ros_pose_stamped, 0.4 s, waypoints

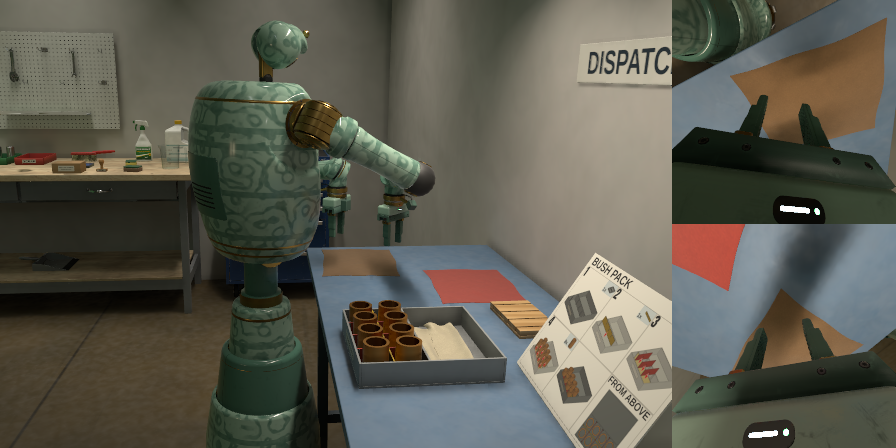R 441 -85 114, 0 0 -100, -98 -20 0, 50. L 339 82 122, 0 -1 -100, 92 39 -1, 44. Base. Camera -834 -1458 634, 59 77 -24, 80 -60 1
right_pose: {position: {x: 0.4413, y: -0.0850, z: 0.1138}, orientation: {x: 0.773, y: -0.634, z: 0.002, w: 0.001}}
right_gripper: {position: 0.0501}
left_pose: {position: {x: 0.3391, y: 0.0815, z: 0.1221}, orientation: {x: -0.552, y: -0.834, z: 0.004, w: 0.000}}
left_gripper: {position: 0.0444}
base: {forward: 0.0000, left: 0.0000, turn_left: 0.000}

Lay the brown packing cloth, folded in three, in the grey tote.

right_pose: {position: {x: 0.4456, y: -0.0816, z: 0.1047}, orientation: {x: 0.850, y: -0.527, z: 0.002, w: 0.002}}
right_gripper: {position: 0.0456}
left_pose: {position: {x: 0.3186, y: 0.0665, z: 0.1097}, orientation: {x: -0.468, y: -0.884, z: 0.004, w: 0.000}}
left_gripper: {position: 0.0445}
base: {forward: 0.0000, left: 0.0001, turn_left: 0.000}
